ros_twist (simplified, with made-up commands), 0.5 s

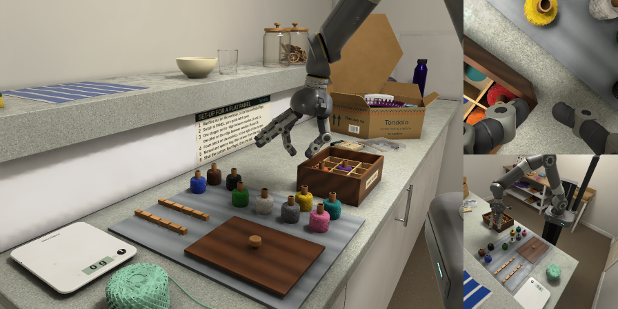R 437 -401 137, 14 6 -99, 92 36 15, 23, tips 0 -24 176, 30 123 158, 0 22 178, -30 121 160. Base. Camera 285 567 442, 33 -89 -31, -94 -35 -1

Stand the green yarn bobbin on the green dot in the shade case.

twist: {linear: {x: 0.154, y: 0.159, z: -0.021}, angular: {x: -0.02, y: 0.07, z: -0.62}}
gripper: {position: 0.024}
thumb: {thumb_x: 0.000, thumb_y: 0.000, thumb_z: 0.000}
index: {index_x: 0.000, index_y: 0.002, index_z: -0.002}
middle: {middle_x: 0.000, middle_y: 0.000, middle_z: 0.000}
ring: {ring_x: 0.000, ring_y: 0.002, ring_z: -0.002}
cmd_vel: {linear: {x: 0.000, y: 0.000}, angular: {z: 0.000}}
